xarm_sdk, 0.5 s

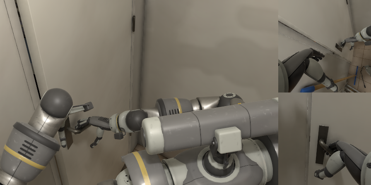R 428 269 1001, -17 63 -76, 77 56 30, 59, tips 13 3 104, 18 75 105, 3 75 105, -10 76 102, -23 80 90. L 293 355 1290, -26 3 -96, -94 -21 25, 81, tips 13 10 103, 18 -89 104, 3 -89 105, -11 -90 102, -24 -88 86. Camera -362 350 2329, 56 -19 -80, -28 -96 3
right.set_servo_cartesian([427.6, 269.1, 1001.2, 158.7, -35.5, 138.7])
right.set_gripper_position(623)
right.move_thumb(12.6, 3.5, 104.2)
right.move_index(17.7, 74.9, 105.2)
right.move_middle(3.4, 75.4, 105.3)
right.move_ring(-10.4, 75.7, 102.2)
right.move_little(-23.3, 80.3, 89.7)
left.set_servo_cartesian([292.8, 355.3, 1289.5, 165.4, 4.9, -78.5])
left.set_gripper_position(850)
left.move_thumb(12.6, 10.3, 103.3)
left.move_index(17.8, -89.0, 104.3)
left.move_middle(3.4, -89.5, 105.3)
left.move_ring(-10.6, -90.1, 102.1)
left.move_little(-23.6, -87.9, 85.7)

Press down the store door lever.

right.set_servo_cartesian([384.8, 184.9, 1002.8, 158.7, -29.4, 149.5])
right.move_thumb(12.1, 3.1, 104.4)
right.move_middle(3.4, 75.9, 105.3)
right.move_ring(-10.5, 75.8, 102.2)
right.move_little(-22.2, 72.1, 92.8)
left.set_servo_cartesian([292.2, 355.1, 1289.8, 165.5, 4.9, -78.5])
